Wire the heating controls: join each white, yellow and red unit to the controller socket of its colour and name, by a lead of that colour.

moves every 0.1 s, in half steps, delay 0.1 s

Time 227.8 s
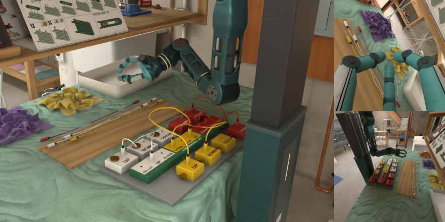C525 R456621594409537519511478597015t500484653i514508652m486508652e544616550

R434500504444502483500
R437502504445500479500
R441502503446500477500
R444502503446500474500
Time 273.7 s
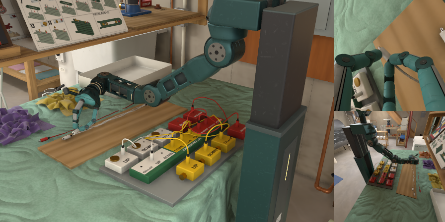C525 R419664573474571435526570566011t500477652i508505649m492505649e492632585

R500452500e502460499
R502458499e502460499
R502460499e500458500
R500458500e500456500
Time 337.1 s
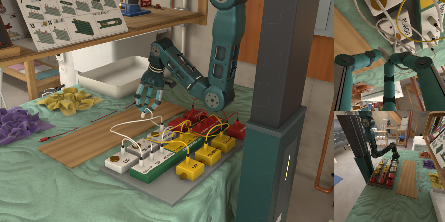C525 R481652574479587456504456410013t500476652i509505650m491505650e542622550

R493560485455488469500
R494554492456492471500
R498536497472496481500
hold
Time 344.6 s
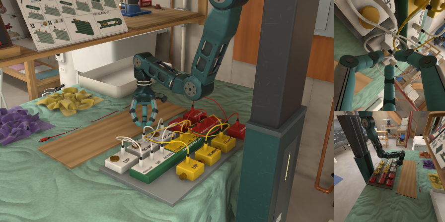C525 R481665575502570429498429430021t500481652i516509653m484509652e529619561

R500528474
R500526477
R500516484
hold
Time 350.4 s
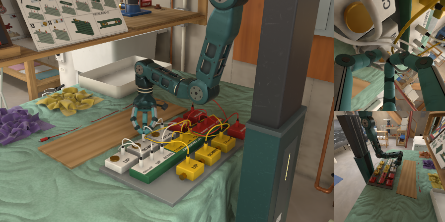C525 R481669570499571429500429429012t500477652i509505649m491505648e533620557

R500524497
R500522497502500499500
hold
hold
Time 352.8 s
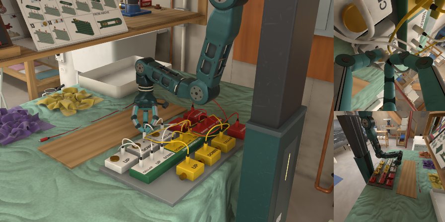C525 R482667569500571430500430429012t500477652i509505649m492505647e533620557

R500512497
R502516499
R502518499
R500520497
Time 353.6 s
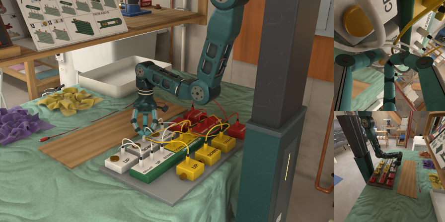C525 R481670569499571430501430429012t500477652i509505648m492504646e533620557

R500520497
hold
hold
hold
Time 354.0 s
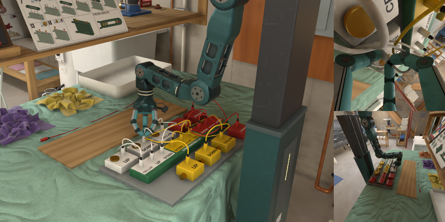C525 R481671569499571430501430429012t500477652i509505648m492504646e534620557

hold
hold
R502504503
R502496503
R502496503
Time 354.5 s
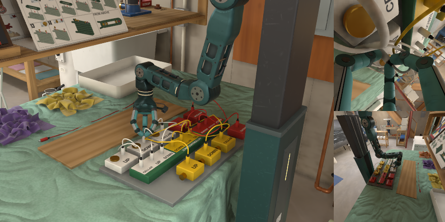C525 R481671569499571430500430429012t500476652i509505649m492505647e534621557

hold
hold
R502500503t500505500i506504504m491505506
R502504503t500505498i501500501m497502503
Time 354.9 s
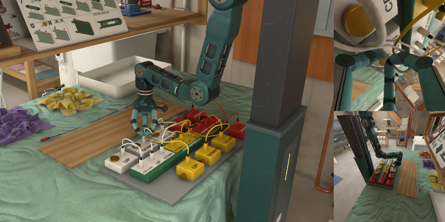C525 R481670569500571430500430429012t500477652i509505649m492505648e534620557

Rt500511495i493496496m505497498
R500498503t500508497i491495496m508496497
R499476518500502503500t500502500i496498499m504498499
R498448540496506508500i497498499
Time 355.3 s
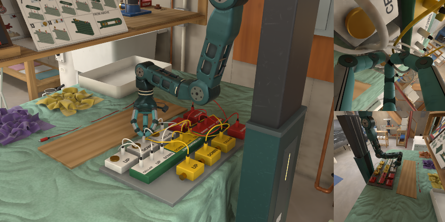C525 R482670570499571430500430429009t500485650i509505650m489506650e533620557

R501420550493514521500t500501500i496498498m505497497
R504408548490522533500t500497502i509505503m493504502
R508412529489526541500t500497502
R508416514489528544500m493504503
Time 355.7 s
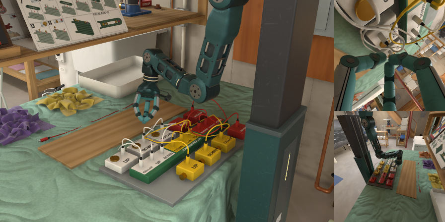C525 R481654579479566428504427432009t500484651i509505650m489506650e536620560

R507418499488528546500
R505424493489526544500
R502452493492516529500
R500480497
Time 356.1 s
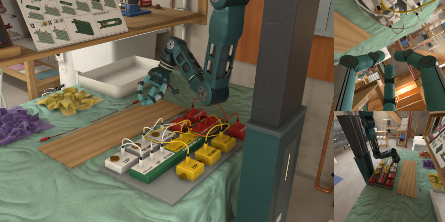C525 R482637580447550431515426435019t500482652i516509652m484509652e543622554

hold
hold
hold
hold
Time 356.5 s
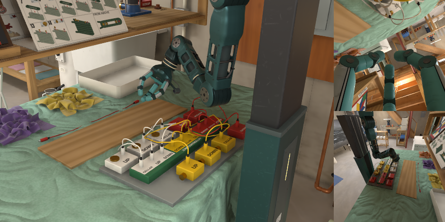C525 R482636579446548431516425435020t500482652i516509652m484509652e543622554

B503500500
B511500500
B518500500
B516500500
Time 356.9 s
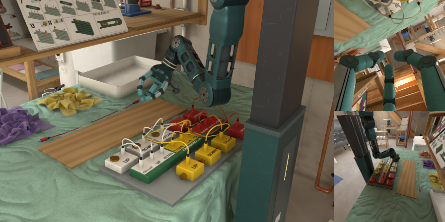C525 R480636580446548431516425435020t500482652i516509652m484509652e540622556

hold
R502500499
hold
hold
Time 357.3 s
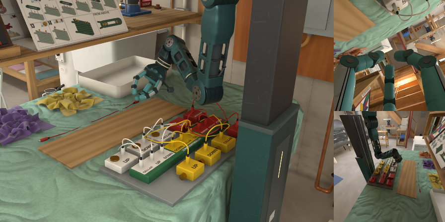C525 R476636583446548431515425436020t500482652i516509652m484509652e538622557

hold
hold
hold
hold
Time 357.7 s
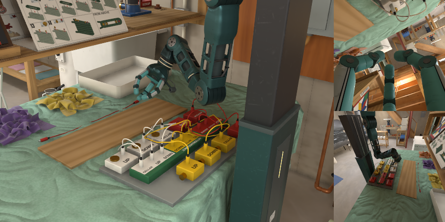C525 R477636583446548431515425435020t500482652i516509652m484509652e539622557

hold
hold
R497484500493522501500t500502500i498499500m501499500
R493470501484544502500t500504499i495497498m505497498
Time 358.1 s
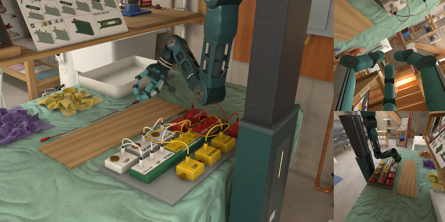C525 R477636583445548432515425435020t500482652i516509652m484509652e539622556

R490460497481554505500t500502500i499499500m501499500
R489456496478552505500t500504498i495497497m506497497
R486454496474550505500t500499501i501501501m499501501
R480456498469548509500
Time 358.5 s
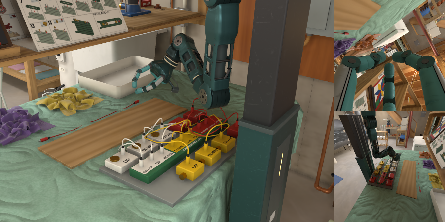C525 R474627583422538451494416445011t500486651i512507651m488507651e543622548

R474460500465546510500t500498501
R472464500462544510500
R469470499459540509500
R467474500457536511500
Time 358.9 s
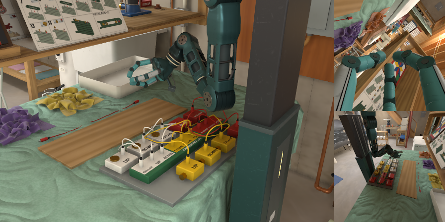C525 R468618583405520474486404475015t500484652i514508652m486508652e546622543

R464482500453534509500
R462486500451532508500
R460492501449528507500
R460496501449526507500
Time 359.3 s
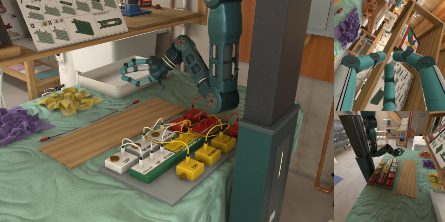C525 R460614584401508492491401512015t500484652i514508652m486508652e548622541

R460498501450526504500
R460500501447524501500
R457500501446522499500
R456502502446522499500
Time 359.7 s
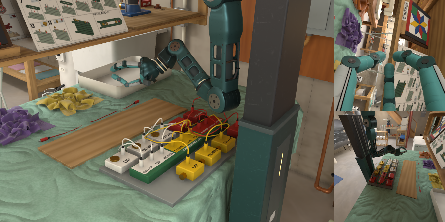C525 R451614584400506507498413549015t500484652i514508652m486508652e548622543

R456502502446522497500
R457504501447520494500
R456504502447520494500
R456504502445518492500
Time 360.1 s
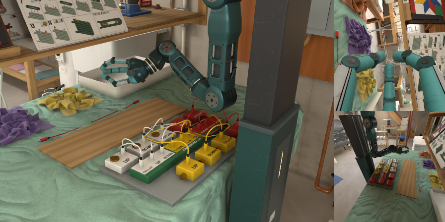C525 R443615585402513517504434575015t500484652i514508652m486508652e544622548

R456504502445518492500
R456504502446518489500
R456506502447518488500
R456506502446516487500
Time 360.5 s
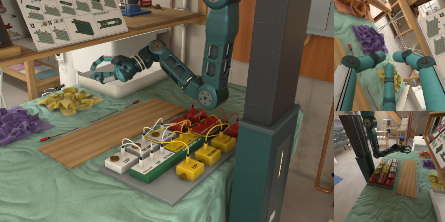C525 R434616585406527523513466593015t500484652i514508652m486508652e537622554

R456506502446516487500
R457506504446516484500
R458506502448516483500
R458506502448516483500
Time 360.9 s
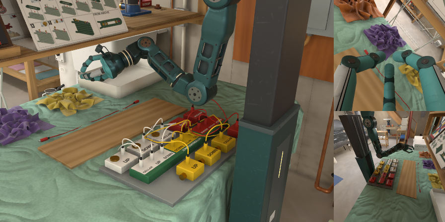C525 R425618586413545520523502597015t500484652i514508652m486508652e527620559

R458506502448514483500
R460506504447514481500
R460506504447514478500
R460506504449514477500
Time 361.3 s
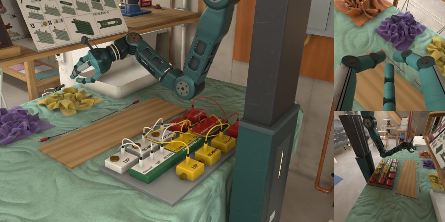C525 R416620586422561508535534587015t500484652i514508652m486508652e517617566

R461504505450514476500
R464506506450514476500
R465506505450512476500
R465506505452512474500
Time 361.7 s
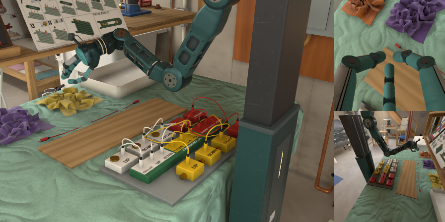C525 R408622587435575487553557563015t500484652i514508652m486508652e507611572

R467506506452514472500
R471506505455512472500
R481504502471508482500
hold
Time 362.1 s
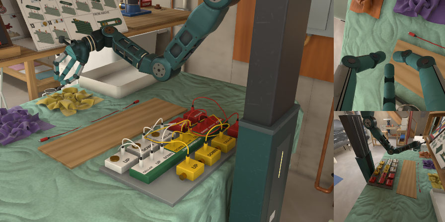C525 R402623587447579469567562542015t500484652i514508652m486508652e498604578

hold
hold
hold
hold
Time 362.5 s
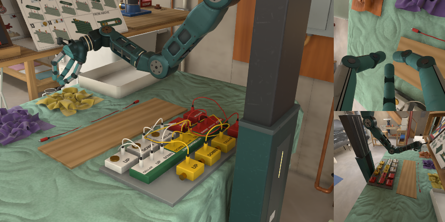C525 R402623587447579468568562540015t500484652i514508652m486508652e498604578

R498506501
R500514500e500516500
R500526500e500530500
R501538502e500542500
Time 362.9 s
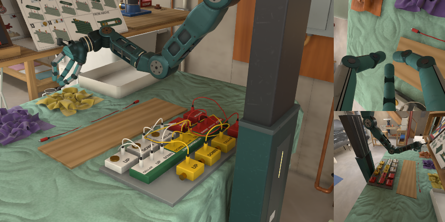C525 R402625587447579468568562540015t500484652i514508652m486508652e499607578

R500546500e500544500
R500554500e502546499
R500552500e502544499
R500548500e502544499
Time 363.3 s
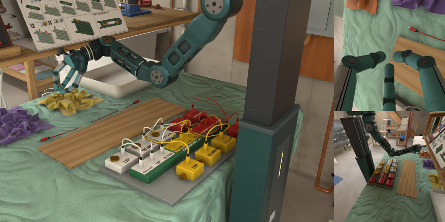C525 R402635587447579468568562540015t500484652i514508652m486508652e499617578

R500544500e500544500
R500544500e500544500
R500540500e500542500
R500540500e500542500
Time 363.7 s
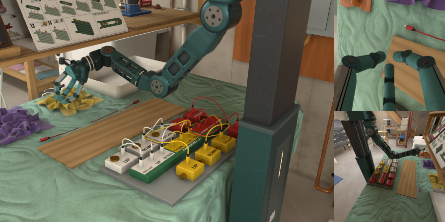C525 R402645587447579468568562540015t500484652i514508652m486508652e499626578

R500540500e500542500
R500542500e500542500
R500540500e500542500
R500540500e500542500
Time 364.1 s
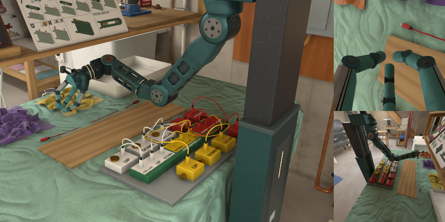C525 R402653587447579468568562540015t500484652i514508652m486508652e499635578

R500540500e500542500
R500542500e500542500
R500542500e500542500
R500542500e500542500
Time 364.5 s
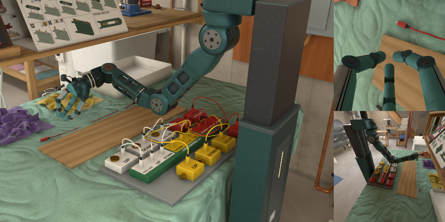C525 R402662587447579468568562540015t500484652i514508652m486508652e499643578

R500540500e500542500
R500542500e500542500
R500538500e500542500
R500530500e498540501
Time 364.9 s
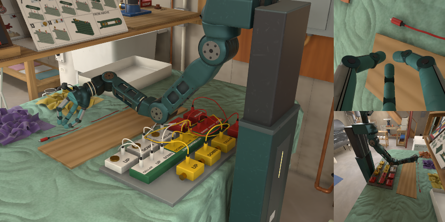C525 R402671587447579468568562540015t500484652i514508652m486508652e499652578

R500516500e498528501
hold
hold
hold
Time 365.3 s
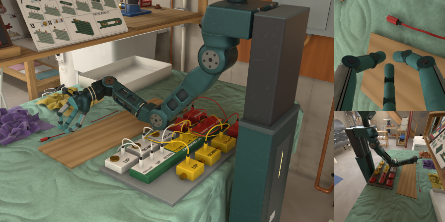C525 R402674587447579468567562540015t500484652i514508652m486508652e498656578

hold
R486476511507496505500
R472448522513494510500
R456436535513492507500
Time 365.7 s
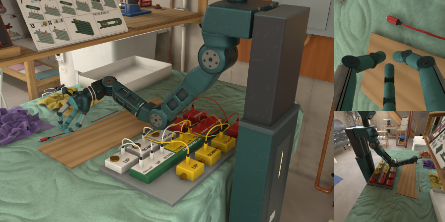C525 R399668589445578471564562545015t500484652i514508652m486508652e496653580

R448448541507490499500
R453476537498492488500
R467504526492494481500
R484512512493496485500
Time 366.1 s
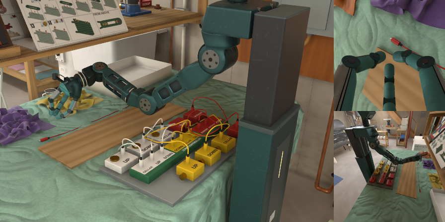C525 R391662596450581469565559549015t500484652i514508652m486508652e484638588

hold
hold
hold
R500504500
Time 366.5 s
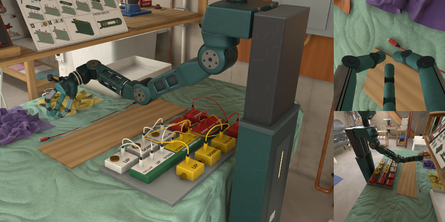C525 R390663597454582466566557549015t500484652i514508652m486508652e483635589

R500514500e500512500
R500528500e500528500
R500540500e500542500
R500542500e500544500
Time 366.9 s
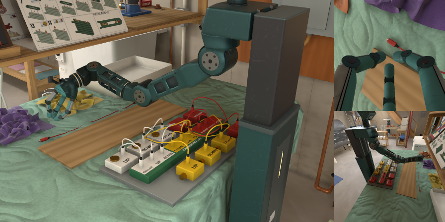C525 R390667597454582466566557548015t500484652i514508652m486508652e483640589

R500536500e500538500
R500520500e500522500
R500506500
hold
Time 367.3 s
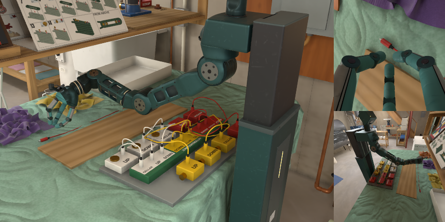C525 R390673597454582466566557548015t500484652i514508652m486508652e483645589

hold
hold
R491528492497498505500
R482552486492498512500
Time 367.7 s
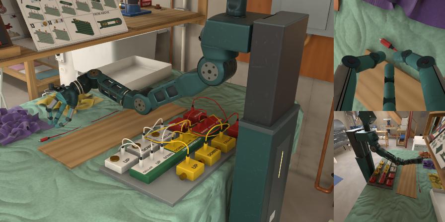C525 R389677596453581465565559548015t500484652i514508652m486508652e483645589

R475556481488498514500
R474542483492498512500
R478532485496498508500
R486524488
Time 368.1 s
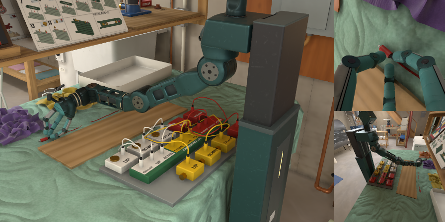C525 R384685592447575460559566546015t500484652i514508652m487508652e480641589

R492514493
hold
R500508497m498501501
Ri502501501
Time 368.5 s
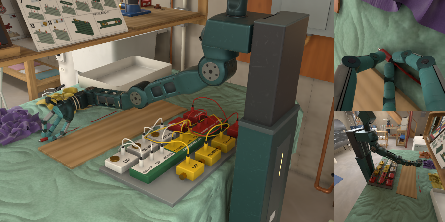C525 R383686592447575460559567546014t500484652i513507652m487507652e479639589

Rm497502501
Rt500493500i491495498m510494497
R500508497499500498500i482489488m518489488
hold
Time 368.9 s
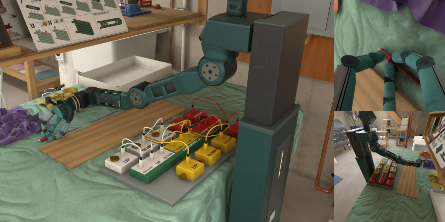C525 R383686592447575460559566546011t500479652i509505651m491505651e479639589

Ri487494491m514493490
Rt500499500i488494492m513493491
Ri488494492
Ri488494493
